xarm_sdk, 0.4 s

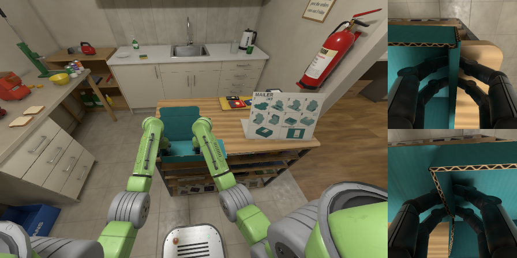R 540 -89 882, 20 -2 -98, 6 100 -1, 0, tips 18 -7 146, 18 7 146, -18 7 146, -18 -8 147. L 537 132 886, 11 0 -99, 4 100 1, 5, tips 19 11 145, 18 -11 144, -18 -10 145, -18 10 144. Base. Head -6 48. Camera 108 -8 1549, 66 -7 -74, -10 -99 0
right.set_servo_cartesian([540.2, -89.1, 882.4, -179.6, 11.9, 176.8])
right.set_gripper_position(0)
right.move_thumb(18.2, -7.3, 145.9)
right.move_index(18.4, 6.8, 145.8)
right.move_middle(-18.4, 6.8, 145.6)
right.move_ring(-18.4, -7.7, 146.7)
left.set_servo_cartesian([537.4, 131.8, 886.0, 179.6, 6.5, 177.5])
left.set_gripper_position(37)
left.move_thumb(18.7, 10.7, 144.5)
left.move_index(18.4, -10.8, 143.9)
left.move_middle(-18.4, -10.3, 144.6)
left.move_ring(-18.4, 10.5, 144.5)
base.move(0.0, 0.0, 0.0)
head.move(-5.7, 48.2)

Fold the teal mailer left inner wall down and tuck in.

right.set_servo_cartesian([541.5, -88.7, 878.7, -179.8, 12.6, 176.7])
right.move_thumb(18.4, 2.0, 142.5)
right.move_index(18.4, -5.8, 140.5)
right.move_middle(-18.4, -4.1, 140.6)
right.move_ring(-18.4, 5.2, 141.0)
left.set_servo_cartesian([538.5, 132.0, 883.5, 179.6, 6.3, 177.5])
left.set_gripper_position(0)
left.move_thumb(18.7, 6.9, 143.2)
left.move_index(18.4, -5.7, 142.4)
left.move_middle(-18.4, -1.7, 141.1)
left.move_ring(-18.4, 2.9, 141.9)
base.move(0.1, 0.0, 0.0)
head.move(-5.8, 48.2)
